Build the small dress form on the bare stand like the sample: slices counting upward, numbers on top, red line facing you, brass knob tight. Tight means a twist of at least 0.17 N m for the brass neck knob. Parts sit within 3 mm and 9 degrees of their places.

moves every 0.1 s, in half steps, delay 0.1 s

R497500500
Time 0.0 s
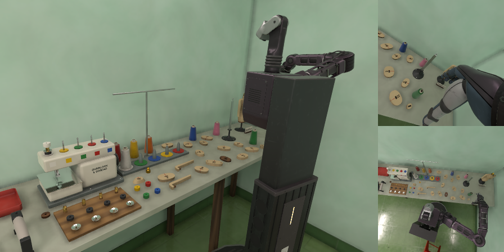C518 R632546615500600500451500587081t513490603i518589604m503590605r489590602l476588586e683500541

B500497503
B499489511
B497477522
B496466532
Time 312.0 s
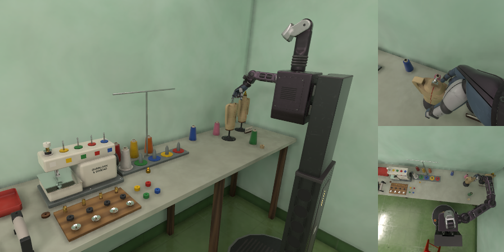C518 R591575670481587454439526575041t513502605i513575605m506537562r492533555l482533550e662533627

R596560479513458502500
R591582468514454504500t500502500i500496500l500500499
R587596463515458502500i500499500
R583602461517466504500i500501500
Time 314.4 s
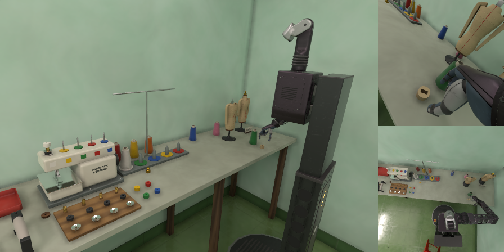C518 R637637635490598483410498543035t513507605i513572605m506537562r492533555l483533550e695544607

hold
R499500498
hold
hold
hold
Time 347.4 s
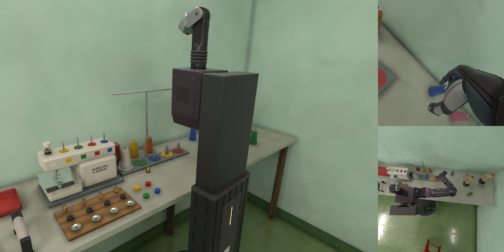C518 R504607609515597517431498573031t513510604i513569605m505537562r492533556l482533550e576541577

R425538390488440508500e487554498
R423538392490444506500
R423538392490446506500
R424540389491450505500
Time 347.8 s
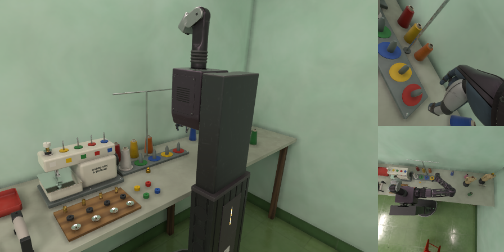C518 R491614590505599514410499544031t513510604i513569605m505537562r492533556l482533550e573550576

R425540390490456504500
R426538392491462502500
R425538390493466501500
R425540387493468501500
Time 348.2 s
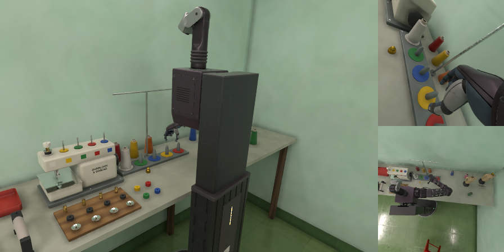C518 R476622568499600508401498514031t513510604i513569605m505537562r492533556l482533550e564568573

R426540389493470501500
R426544389493470501500
R427546393494472500500
R435548402494476500500
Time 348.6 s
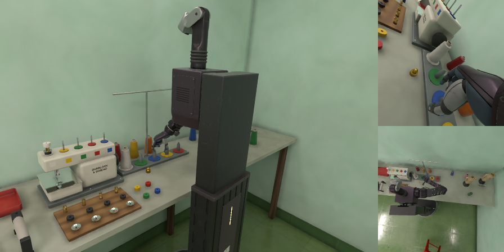C518 R459631543498600502401498490031t513510604i513569605m505537562r492533556l482533550e544589565

R451548426497482500500
R469538453498488501500e464520481
R486520478
hold
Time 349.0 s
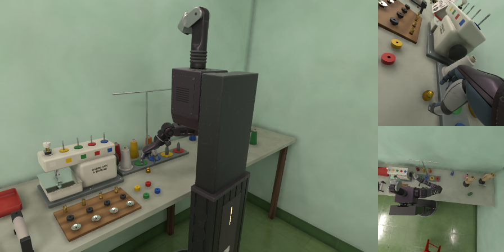C518 R450640529498600500402498479031t513510604i513569605m505537562r492533556l482533550e535594560

hold
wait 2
R500500500
R501500502
hold
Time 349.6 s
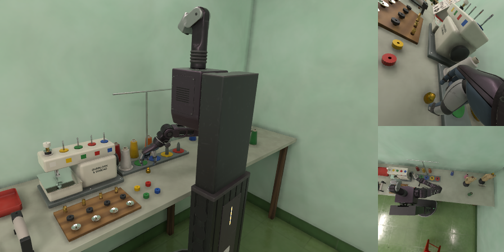C518 R450640529498600500402498479031t513510604i513569605m505537562r492533556l482533550e535594560

hold
hold
R498520501t500505500i500495500
R498538504499500498500
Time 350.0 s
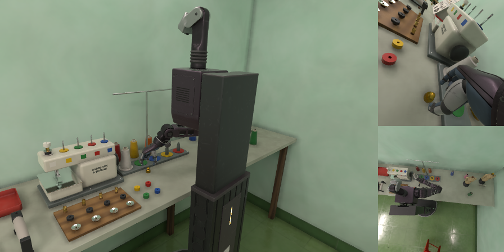C518 R450640530497600500402498479031t513510604i513569605m505537562r492533556l482533550e536594560

R498542501i500495500
R500536500t500504500i500495500
R499528498t500504500i500495500
R499520498t500504500i500495500
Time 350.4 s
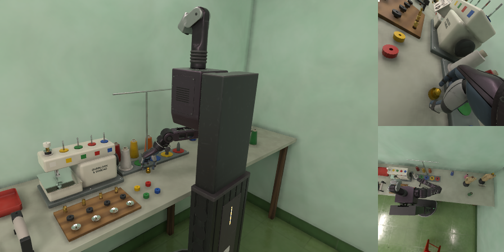C518 R450647530498600499402498479023t513515605i513563605m505537562r492533556l482533550e536595559

Rt500504500i500495500
R500502500497500500500t500504500i500495500
Rt500505500i500495500
R498502501497500500500t500505500i500495500
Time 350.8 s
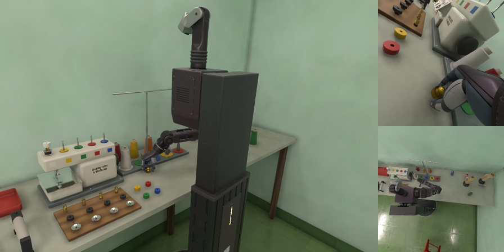C518 R450650530498600499402498479017t513518605i513558606m505537562r492533556l482533550e535595558

R497502500497500500500t500506500i500494500
R497502500497500500500t500504500i500499500
R497502500496500498500t500507498i501494498
Rt501513496i502489496m500500498r500500498l501500498
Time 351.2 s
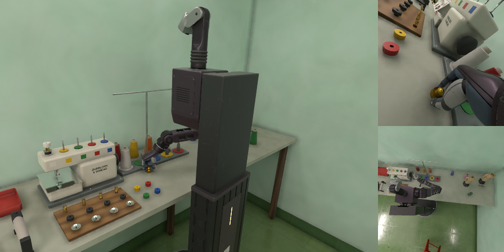C518 R450650530498600497402498479013t513519605i513554606m505537562r492533556l482533550e535595559

Rt501517495i502485495m500500497
R499502498r500500497
Rt501514497i502488496m500500497l501500498
Rt501512497i502490497r500500498
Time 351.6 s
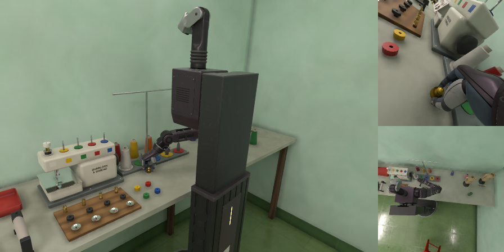C518 R450650530499600495402498479011t513521604i513552605m505537560r492533553l482533548e535595559

Rt501514497i502488496m500500497r500500498l500500498
R500486503t501516496i502486495r500500498l500500498
R502460511m500500497r500500498
R508436533t501514497i501488496r500500498l500501498
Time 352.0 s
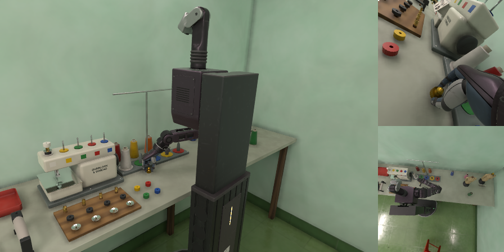C518 R450649531499600495402498479011t513521604i514553605m505537556r492533551l482533546e535594559

R514426562503500500500t501509498i500492498m500500498r500501498
R520424583504500502500t501510497i501491497m500501498
R522422595506500500500t501512497i501489497r500501499l500501499
R522428592506500500500t501514497i502487496r500501499
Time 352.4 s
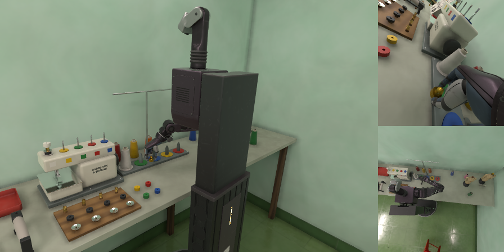C518 R453636542498600497402498479011t513521605i513553605m505537554r492534549l482534544e539586569

R518440578t501515496i502486495
R512460550503500500500t501515496i502485495
R506480524r499501499
hold
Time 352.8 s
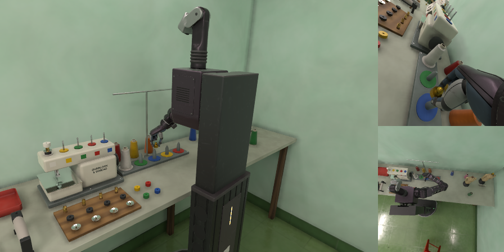C518 R457624557498600499402498479011t513522604i513553605m505538553r492535548l482535543e545575577

hold
hold
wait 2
R499500496
hold
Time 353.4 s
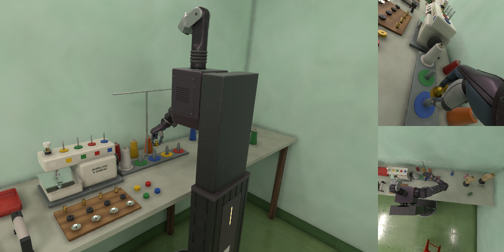C518 R457623558498600500402498479011t513522604i513553605m505538553r491535547l482535543e545574578

R500500497
hold
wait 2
B497499500
B489495500
